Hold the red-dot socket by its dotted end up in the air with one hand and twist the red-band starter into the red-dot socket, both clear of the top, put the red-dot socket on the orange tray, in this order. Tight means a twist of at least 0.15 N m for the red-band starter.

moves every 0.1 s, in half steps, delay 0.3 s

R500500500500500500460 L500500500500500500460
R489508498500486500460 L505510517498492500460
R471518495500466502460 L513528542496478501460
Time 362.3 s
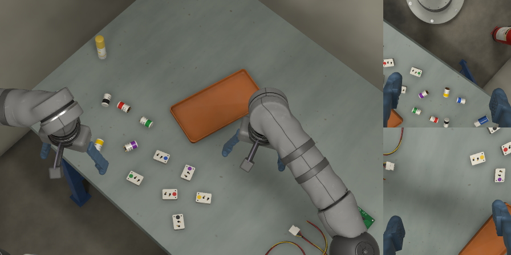C565 R549858398500600500404500526124e592815330 L444841389500600500403500526124e365802399

R450532494500446502500 L520546572494464501500
R438540492501436504500e477554520 L525558589496456501500
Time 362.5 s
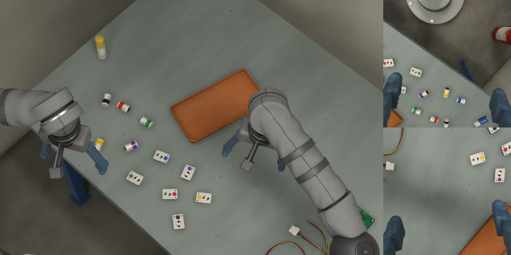C565 R549858398500600500403500526124e592815330 L444841389500600500403500526124e365802399

R429546490501430504460e471564523 L527564599496454501460
R427550490501430504460e467568522 L529568601496454501460
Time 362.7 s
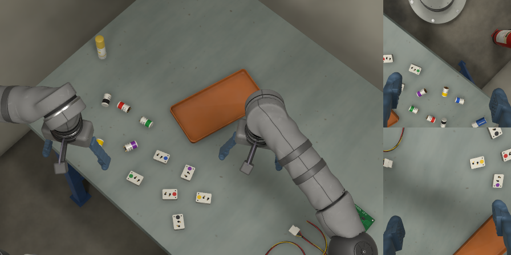C565 R546860398500600500401500515123e591817331 L445843393500600498402500519122e365803399

R427552490503430504460e463568522 L529568603496456501460
R425552490503432504460 L529570603496456501474
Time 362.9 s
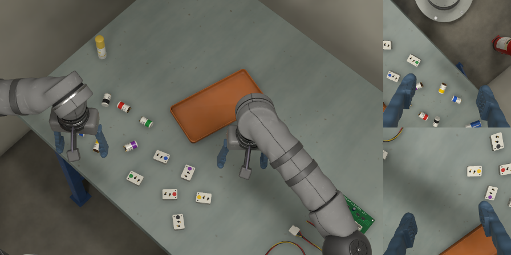C565 R539864397498600500401498489084e588824333 L448850403500600495400500502073e368808401

R427552490503432504460e465554518 L529570601496456503500
R427554490503432504482 L529572601496456503500
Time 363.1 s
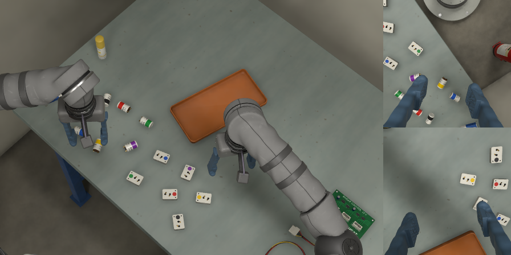C565 R534868396498600500404498474084e587827334 L450854410500600494400499492043e369809401

R429558490503430504500 L529574601496456503500
R431560489505430503500 L529574599496456503500
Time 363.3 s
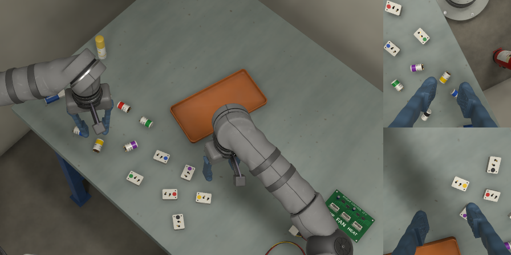C565 R528872396496600500411497454042e584833336 L452860418500600492402498479031e372812403

R436560491505430503500 L528576597497456505500e563544516
R442560492505430503500e458564501 L528578595497454505500
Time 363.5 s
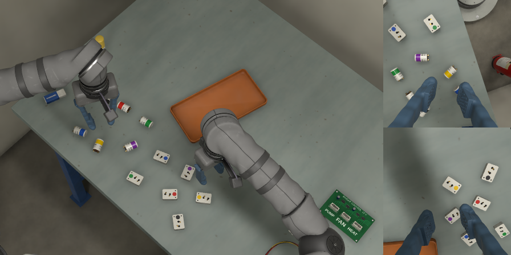C565 R520878394495600500426496433037e579840338 L455868429500599489407496463031e379817405

R448560493505430503500 L525582591497452505500
R454558494505432503500 L524582585497448507500
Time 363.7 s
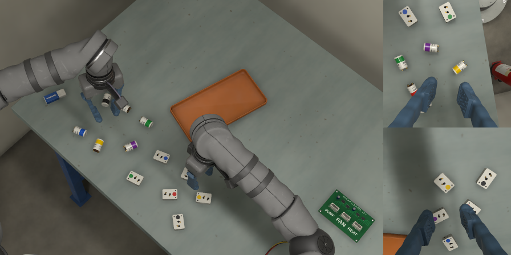C565 R515882394495600500438496422037e576843339 L457873436500599488411495454031e381818406

R464556494505436503500e470554489 L521580574495448507500
R473552496507440503500e473548486 L518576560495450509500
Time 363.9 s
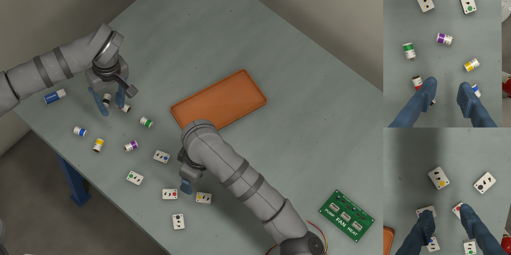C565 R510888393494600500456497410037e572849339 L459880444500599486419492442031e388822407

R481546497505452503500e479544483 L514568544497458507500
R488540498504470501500 L509560529499470504500
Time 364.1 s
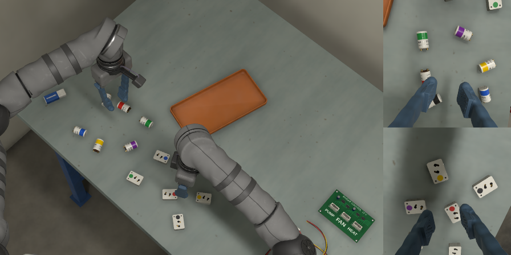C565 R506893392493600499475498403037e569854339 L461887451501599484429489431031e395826408

R494530499 L505542517500482502500
L503524508
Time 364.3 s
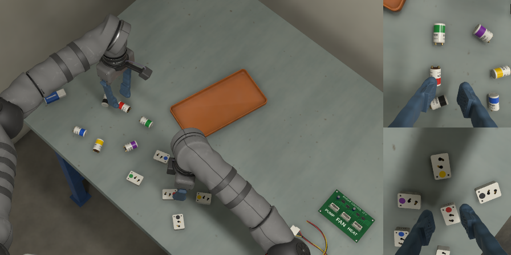C565 R504897392492600499493499400037e566858338 L463893456501598481440485421031e402828408

hold
hold
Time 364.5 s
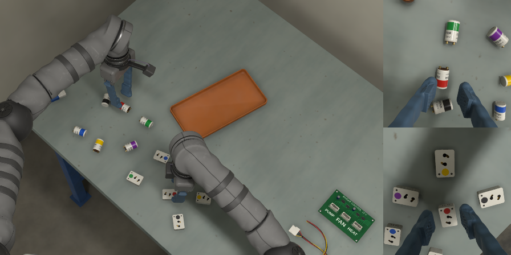C565 R503901392492600500502500400037e564863336 L463899458501598481448484416031e408831408

hold
R500504500 L492506489
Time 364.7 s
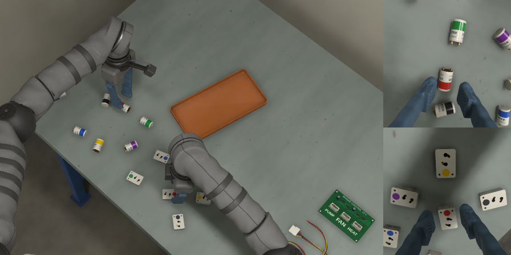C565 R503902392492600500502500400037e564864335 L464900459501598481449484415031e409832408

R502506500 L486512476
R500510500 L480518467
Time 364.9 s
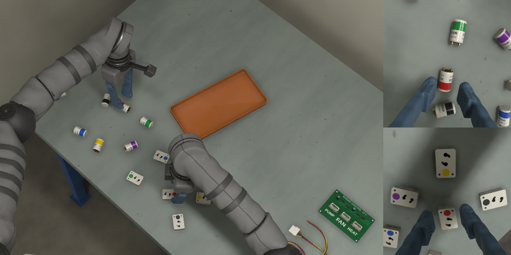C565 R503902392492600500502500400037e564864335 L464900459501598481449484415031e408832408

R500510500 L482520465
R500512500 L488518476
